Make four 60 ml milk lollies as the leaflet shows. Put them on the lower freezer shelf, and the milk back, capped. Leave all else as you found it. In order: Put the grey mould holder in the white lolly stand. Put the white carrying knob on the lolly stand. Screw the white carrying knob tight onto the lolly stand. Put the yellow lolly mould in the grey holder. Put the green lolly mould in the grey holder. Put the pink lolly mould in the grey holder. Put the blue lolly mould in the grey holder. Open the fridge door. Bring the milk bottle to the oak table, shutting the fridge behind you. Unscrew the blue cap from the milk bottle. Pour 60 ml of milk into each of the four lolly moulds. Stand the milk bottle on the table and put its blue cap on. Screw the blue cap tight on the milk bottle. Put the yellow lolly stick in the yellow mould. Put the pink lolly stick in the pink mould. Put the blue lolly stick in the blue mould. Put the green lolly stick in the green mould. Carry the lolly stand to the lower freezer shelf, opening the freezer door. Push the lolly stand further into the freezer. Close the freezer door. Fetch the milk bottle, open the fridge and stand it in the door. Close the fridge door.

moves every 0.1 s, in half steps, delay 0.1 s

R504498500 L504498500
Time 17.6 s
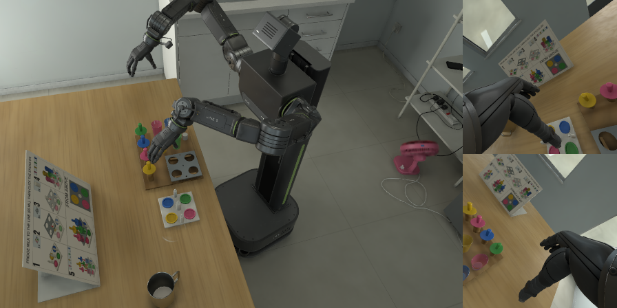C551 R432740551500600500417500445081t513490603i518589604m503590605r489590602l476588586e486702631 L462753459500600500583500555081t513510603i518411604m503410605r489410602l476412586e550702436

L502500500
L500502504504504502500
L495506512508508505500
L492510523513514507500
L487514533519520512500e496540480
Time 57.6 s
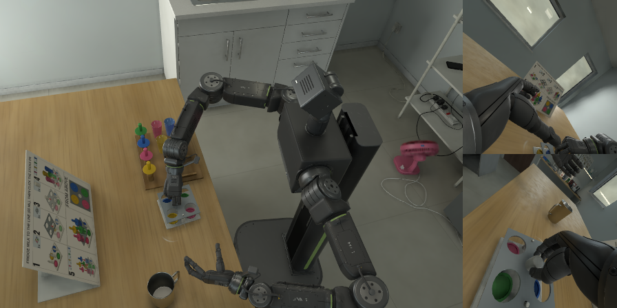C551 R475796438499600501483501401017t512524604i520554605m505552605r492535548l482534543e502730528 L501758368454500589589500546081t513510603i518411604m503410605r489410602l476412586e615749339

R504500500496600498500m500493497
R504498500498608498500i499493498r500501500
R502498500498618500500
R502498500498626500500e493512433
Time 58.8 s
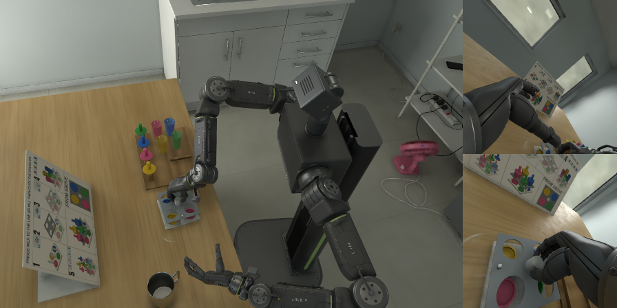C551 R475796437500600499402501522019t511522604i520555605m505553605r491536547l482535543e505718501 L501758368454500589589500546081t513510603i518411604m503410605r489410602l476412586e615750339

R504500502500400500500t500498500i500503500m500503500e487518591
R504500504500382502500t500495500i500504500m500506500r500500501l500499503
R501500506498374502500t501497500r500498505
R502498504498378502500i500502500r500499504l500499505
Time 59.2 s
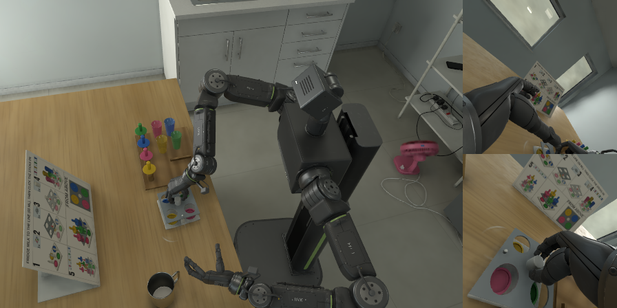C551 R476797437501600500408501461027t511519604i520559605m505558605r492536548l482534544e503720518 L501758368454500589589500546081t513510603i518411604m503410605r489410602l476412586e615750339

R502498502498390502500
R500496502498402502500i500501500r500500502
R498496502498408502500l500500501e495540530
R496494500496410502500r500500502l500500501e490594539
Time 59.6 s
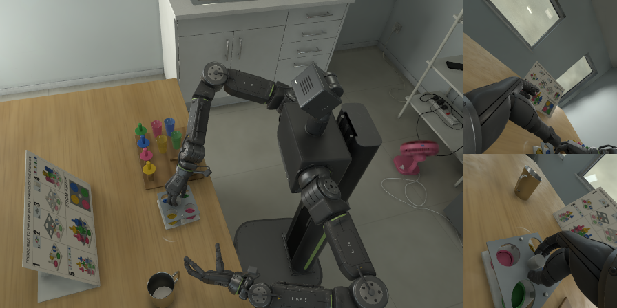C551 R476797438501600501446501416030t512518604i520560605m505560605r492535552l482534548e503719523 L501758368454500589589500546081t513510603i518411604m503410605r489410602l476412586e615750339

R498498502496408500500t500501500i500499500m500498499r500499503l501499502
R499500506498396500500t500504500i500496500m500495499
R504500504498386500500t500504500m500495500
R506496501496396500500t500504500i500496500
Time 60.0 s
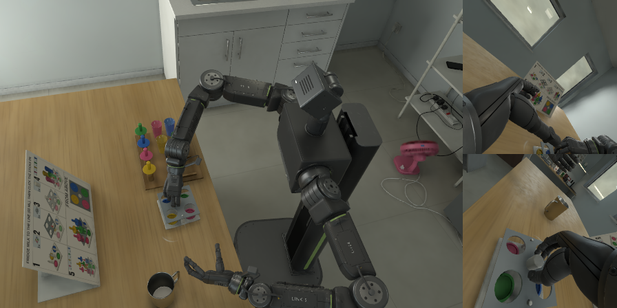C551 R475796438500600501499501400027t513519604i520559605m505558605r492534555l482533550e502736527 L501758368454500589589500546081t513510603i518411604m503410605r489410602l476412586e615749339

R506494501496420498500t500504500i500501500m500502500
R504494502498452500500
Rt500501500
R502498502500492502500t500504499i499496500m500496500r500500499l500500499
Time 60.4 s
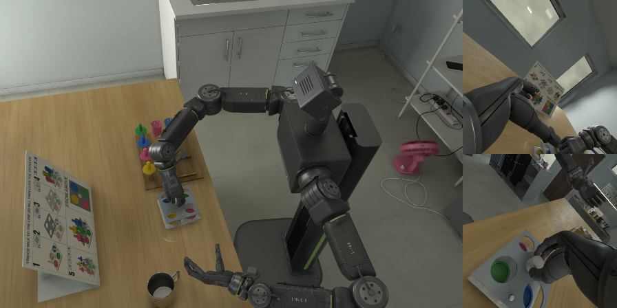C551 R476796438501600499549499413022t513523604i520559605m505558605r492534555l482533550e501744519 L501758368454500589589500546081t513510603i518411604m503410605r489410602l476412586e616750339

Rt501511497i499492499m500492498r500500498l500500498
R500500502500510500500t502516495i499490498m500490497r500500497
R502502502500530500500l501500498e500488522
R500502502500564500500t501516495i499493498m500492498r500500498l501501498
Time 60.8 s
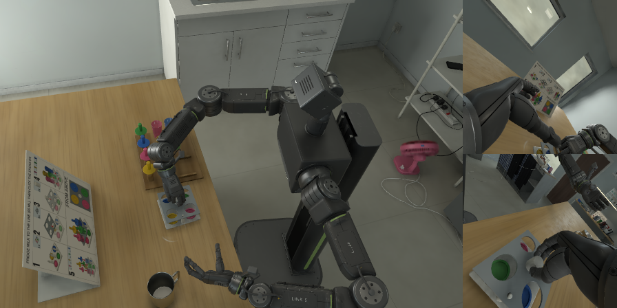C551 R476796438500600499551499414017t513525604i520555605m505555605r492534554l482533549e501745519 L501758368454500589589500546081t513510603i518411604m503410605r489410602l476412586e615750339

R502502502500596500500r500500498
R502502502500610498500r500500498l500500498e505434547
R502502502498608498500m500492497r500500498l500500498
R502502502498602498500
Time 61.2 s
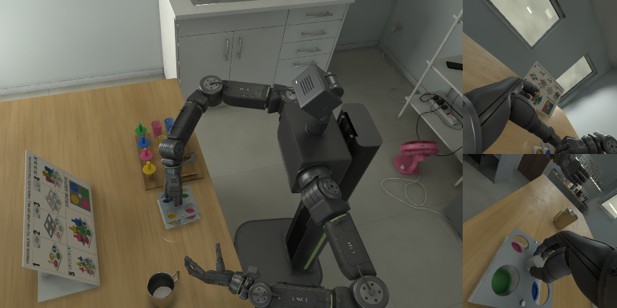C551 R476796438500600501496501400017t513525604i520555605m505554605r492533551l482533546e502733528 L501758368454500589589500546081t513510603i518411604m503410605r489410602l476412586e615749339

R502502502498600498500i499493498r500500498l500500498e505446492
R502502502498602500500
R502500502498610500500
R500500502498620502500
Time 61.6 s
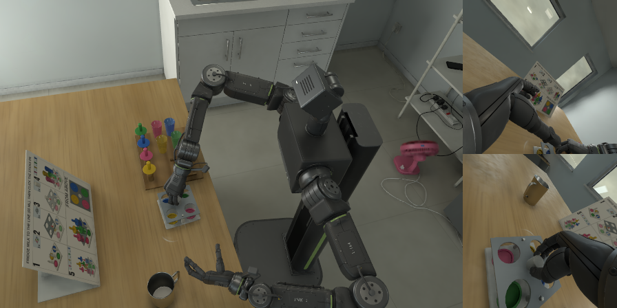C551 R476796438502600500445501416017t512526604i520555605m506555605r492533549l482533544e503726527 L501758368454499589589500546081t513510603i518411604m503410605r489410602l476412586e615750338

R500500502500628502500t503516495m499492497r500501499l500501499
R500500500500630502500e495500403
R500500500502618500500e507466392
R500500502502600500500t502515495m500494498r500501500l500501500e517444389
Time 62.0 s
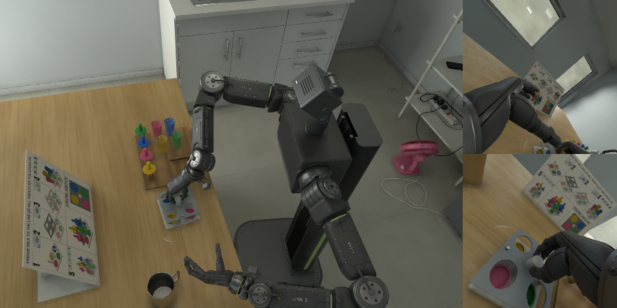C551 R476796438502600498403501476017t513525604i520555605m505554605r492534548l482534543e501728517 L501758368454500589589500546081t513510603i518411604m503410605r489410602l476412586e615750338

R500500502504570502500t501507498i500497499m500497499e519452413
R500500502502538502500t501500500i500501500m500501500r500499500l500499500e515466445
R500500504502498500500t501499500i500502500r500499500l500499500
R500500504502460500500t501499500i500503500m500502500
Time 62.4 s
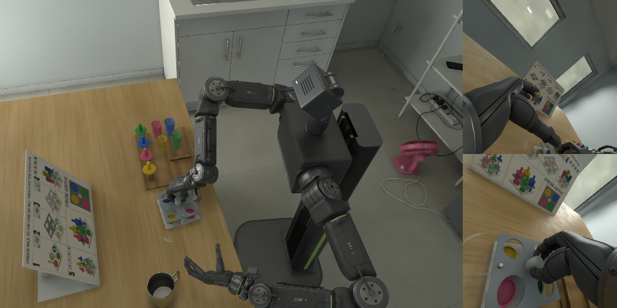C551 R476796437500600498403501523018t512524604i520555605m505555605r492535548l482534543e504720502 L501758368454499589589500546081t513510603i518411604m503410605r489410602l476412586e615749339

R502500504502424500500t501499500i500503500m500502500e492504562
R502498502500396502500t500497500i500504500m500504500e487524593
R502498504498378502500i500502500
R502498504498372502500t500497500r500500501l500500501
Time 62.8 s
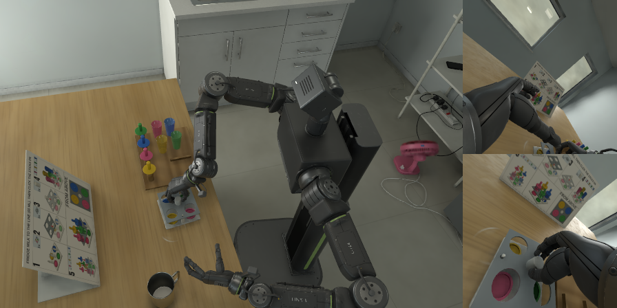C551 R476797437501600500403501476025t513521604i520559605m505558605r492534548l481534543e503721515 L501758368454500589589500546081t513510603i518411604m503410605r489410602l476412586e615750339

R502498504498378502500t500498500i500501500m500502500r500500502l501499503e504498561
R502498502498390502500r500500504
R500496502498400502500l501499504
R498494500496406504500l500500503e495548532
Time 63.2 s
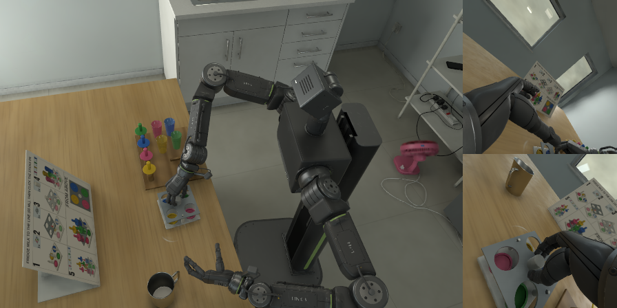C551 R476797438501600501437501423029t513518604i520560605m505560605r492534550l482533546e503720523 L501758368454500589589500546081t513510603i518411604m503410605r489410602l476412586e615750339

R498496500496408502500r499501503e490604537
R498498502496404502500t500503500i500498501m500498501r500500504l500500502
R499500506498392500500t500505500i500497501m500496501r500500503
R502498504496388500500i500496500m500496500
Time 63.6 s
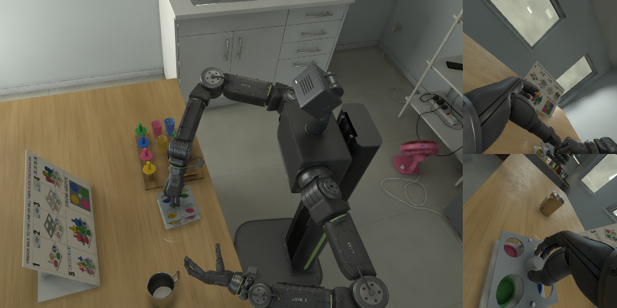C551 R475796437500600501489500401029t513519604i520560605m505560605r492534554l482533549e502733528 L501758368454500589589500546081t513510603i518411604m503410605r489410602l476412586e615749339

R506496501496404498500t499504500i500494500m500494500
R506494501496430500500t499504500i500499500m500495500
R504496502498460500500t500499500i499499500m500499500
Rt501507498i499497499m500498498r500500499
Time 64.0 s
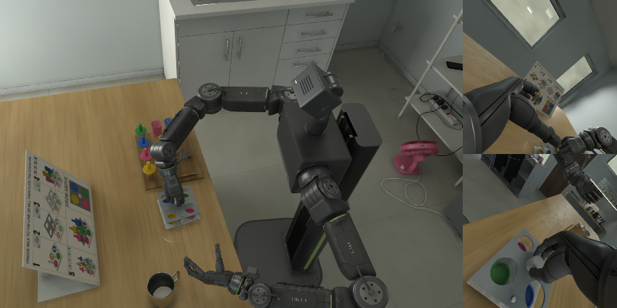C551 R475796437501600499545499411019t513523605i520556606m505555606r492534555l482533550e501744520 L501758368454500589589500546081t513510603i518411604m503410605r489410602l476412586e615749339

R502498502500492500500t501513496i499493498m500495497r500500497l500500498
R502498502t501515496i499492498m500494497l501500498
Rt500511497i499493498m500494498
Rr500500498l501501498
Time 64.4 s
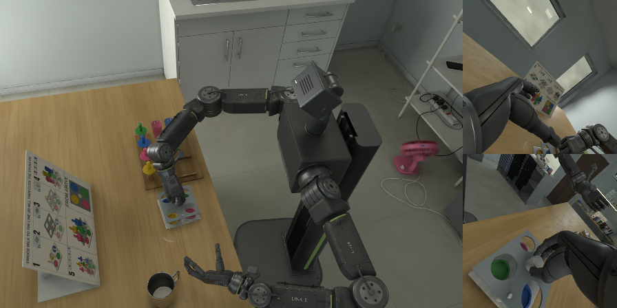C551 R475796438501600498553498415017t513525604i520555605m505555605r492534553l482533548e501745518 L501758368454500589589500546081t513510603i518411604m503410605r489410602l476412586e616749339

Rr500500498
Rr500500498l500500498
hold
R502498502500504500500r500500498l500500498
R502500502500518500500
R502502502500540500500
